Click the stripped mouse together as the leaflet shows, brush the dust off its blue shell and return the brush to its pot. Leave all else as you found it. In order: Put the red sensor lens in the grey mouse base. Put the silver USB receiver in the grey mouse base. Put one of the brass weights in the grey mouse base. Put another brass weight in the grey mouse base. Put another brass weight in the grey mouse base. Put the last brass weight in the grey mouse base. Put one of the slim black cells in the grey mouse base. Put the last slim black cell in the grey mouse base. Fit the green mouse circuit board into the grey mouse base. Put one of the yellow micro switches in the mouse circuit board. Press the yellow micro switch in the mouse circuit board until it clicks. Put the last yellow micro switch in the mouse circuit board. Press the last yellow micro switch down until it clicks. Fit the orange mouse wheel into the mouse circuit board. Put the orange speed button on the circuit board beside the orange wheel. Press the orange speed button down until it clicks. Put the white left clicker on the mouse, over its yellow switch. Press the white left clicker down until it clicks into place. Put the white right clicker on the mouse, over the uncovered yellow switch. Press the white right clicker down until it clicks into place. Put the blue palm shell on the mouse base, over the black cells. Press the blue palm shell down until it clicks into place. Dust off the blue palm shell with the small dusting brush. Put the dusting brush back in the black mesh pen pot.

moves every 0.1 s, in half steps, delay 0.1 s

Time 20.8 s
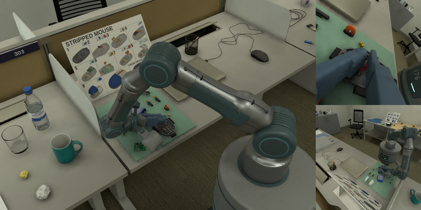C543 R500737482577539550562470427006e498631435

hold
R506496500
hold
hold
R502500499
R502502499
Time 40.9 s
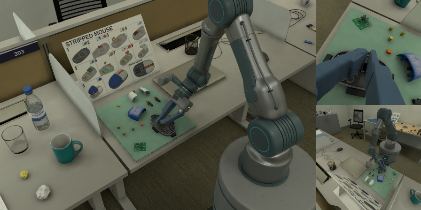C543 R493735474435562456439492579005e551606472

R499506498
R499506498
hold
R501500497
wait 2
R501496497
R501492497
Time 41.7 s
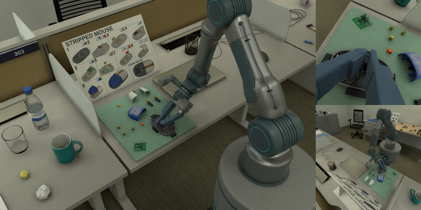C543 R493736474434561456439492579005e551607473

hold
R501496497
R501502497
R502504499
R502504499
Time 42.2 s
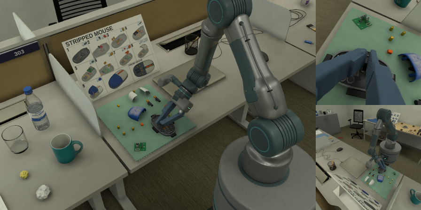C543 R493736473434561456439492579005e551607473

hold
hold
hold
R499490498
R500484500
R501484502490500502500
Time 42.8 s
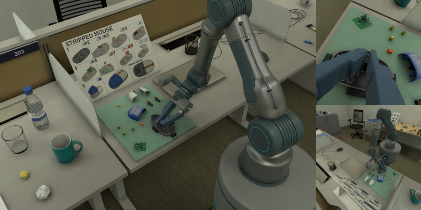C543 R493735473434561456439492579005e551606472

R502490506478502504500
R502496510472502505500
R502496510472502505500
R501494508472502505500
R503494507475502503500
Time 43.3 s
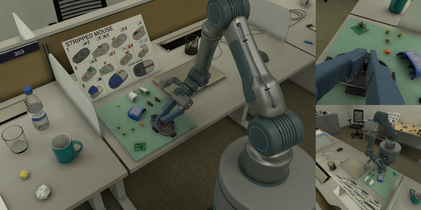C543 R493734476432549446441506580005e552612479

R501496504484502504500
hold
hold
hold
R500502500
R500504500
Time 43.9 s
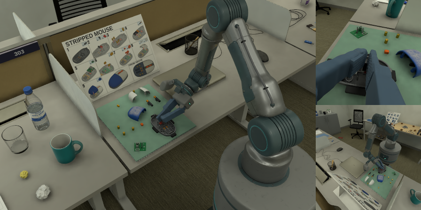C543 R493734477430542442441513580005e552617483

R498504501
hold
R498498501
hold
R500498500
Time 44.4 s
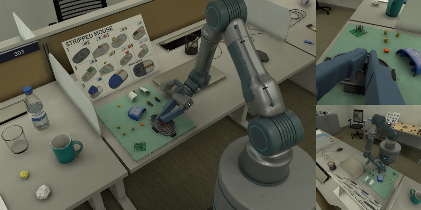C543 R493734477430542442441513580005e552618484

hold
hold
R501498497
R502496495
R504490494
R502484495
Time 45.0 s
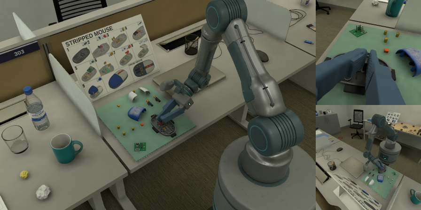C543 R493734477430542442441513580005e552618484

R499480496
R492478497
R483482496
R476486494
R481492497
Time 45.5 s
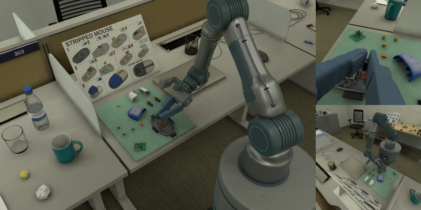C543 R491730476430542442441513580005e552615481

hold
hold
hold
R504498494510500498500
R510500492523498497500
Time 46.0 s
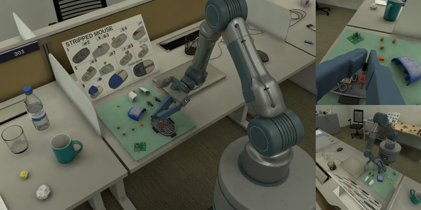C543 R489730476430542442441512580005e550614480

R516504487535498495500
R520514486540498493500
R516522487532498494500
R508526493517498495500
R503520497507498497500
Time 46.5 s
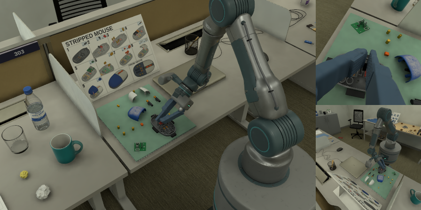C543 R493733473433560455440493580005e552606472

hold
hold
hold
R500500500
R500502500
R501504497
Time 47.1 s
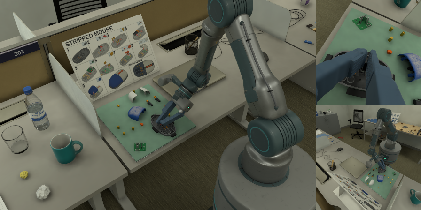C543 R493735473434561456440492579005e551606472

R501504497
hold
R500500500
hold
hold
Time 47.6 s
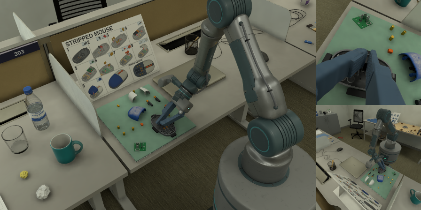C543 R493736473434561456440492579005e551607473

R501498497500500500507
hold
hold
hold
hold
R500494500
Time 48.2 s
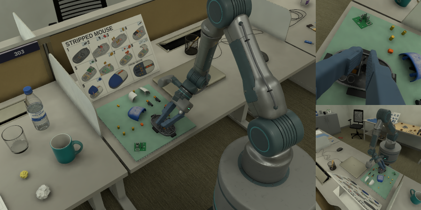C543 R493737473434561456440492579013e551607473

R498488501
R496476500500498500500
R490466496499494503513
R464470491498482507500
R436480485497470510500
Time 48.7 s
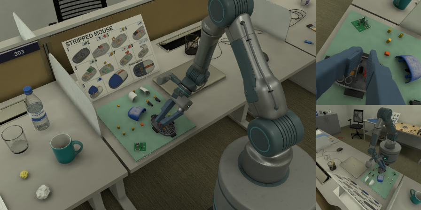C543 R492732473435561455438492578013e551605471

R415494480496458510500
R410502480494454511500
R415508482495456509500
R429510483497464508500
R447510487498474505500
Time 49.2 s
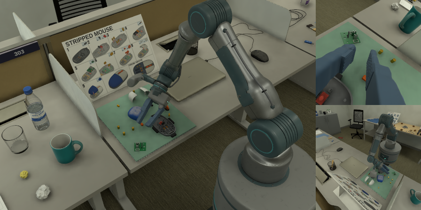C543 R471731470451554432415489552026e535616472

R464508491499482503500
R481502497
R496500500501498502500
R502496499
hold
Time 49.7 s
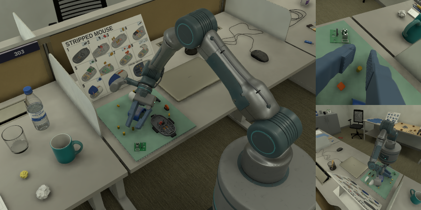C543 R462733468461553424409487538026e527624473

hold
hold
R502510499
R502520499499500498500
R500522500
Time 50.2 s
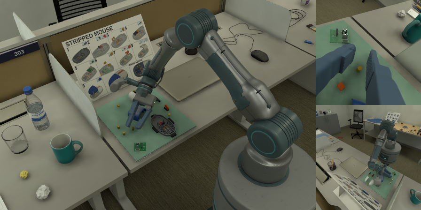C543 R462734468461552425409487539026e527624473

R502514499500500500500
hold
R506498498
R506496498
hold
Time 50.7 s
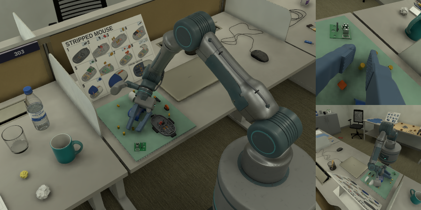C543 R462738467461552424409488539026e526627474

hold
R502498499500500500482
hold
hold
hold
hold
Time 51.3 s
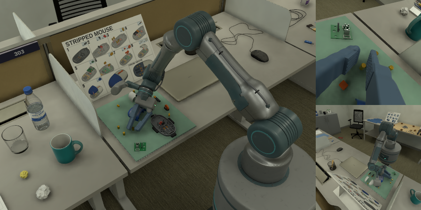C543 R463738467461552424409488539009e526627474

hold
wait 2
R502492499
R504488500
R518484502501498502500
R534482504501494502500
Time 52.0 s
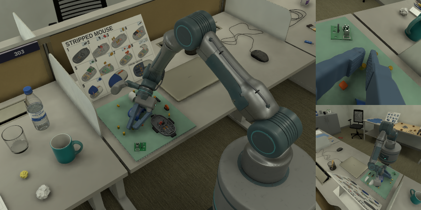C543 R463737467461552424409488539009e526626474

R553478505503490501500
R571474506503486501500
R585472507501484502500
R592472511500482500500
R599478510500482500500
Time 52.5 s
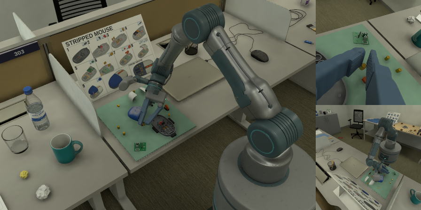C543 R477731469467553422406485530009e534620475

R599488510499480503500
R589504508497482503500
R571520506498486501500
R546528501499490498500
R522528500
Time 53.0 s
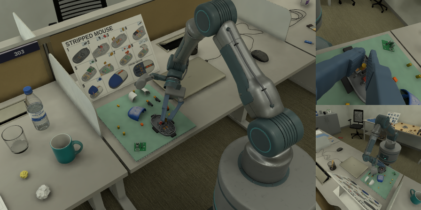C543 R500731471477552418403484517009e542618479

R506516500500498500500
hold
hold
hold
R501502497
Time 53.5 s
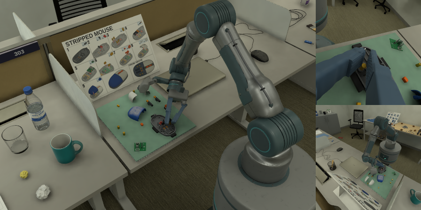C543 R503735471479552417402484514009e542620481

R501504497499498498500
R501506497
R500504500
R502502499
hold
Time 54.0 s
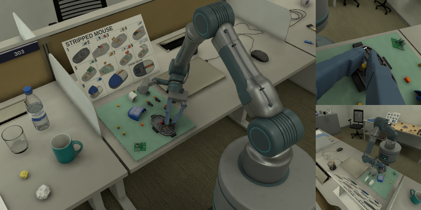C543 R503736471480552417402485514009e542622482

hold
hold
R499498498502502499506
hold
R502498499500500500500
R502498499
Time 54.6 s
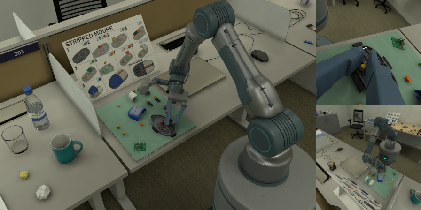C543 R503736471480552417402485514015e542621482

R500496500
R499492498
R492484497500500500512
R483474494500502500500
R461470490502506499500
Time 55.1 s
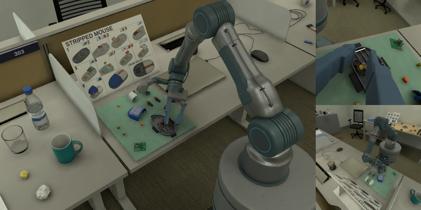C543 R502734471480552417402485514027e542621481

R436474485502510499500
R411482477502512499500
R395490475502516499500
R388496473502518499500
R386504472500518500500
